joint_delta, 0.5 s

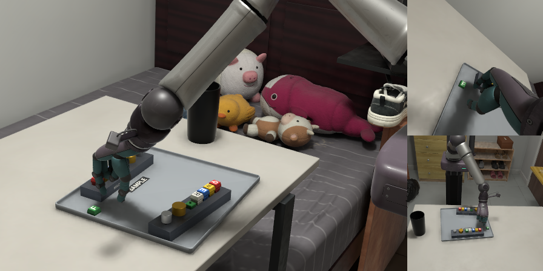R joints -6 63 29 84 81 -33 -79, 635 233 47, -1 0 -100, 100 -2 -1, 18, tips 15 24 124, 15 70 126, 6 43 74, -10 40 66, -21 39 59. Torso joints 812. Base. Camera -109 1058 675, 49 -77 -41, -83 -56 5

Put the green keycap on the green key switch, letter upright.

R467565500406524496456501t500500500i500501500m500500500r500500500l500500500
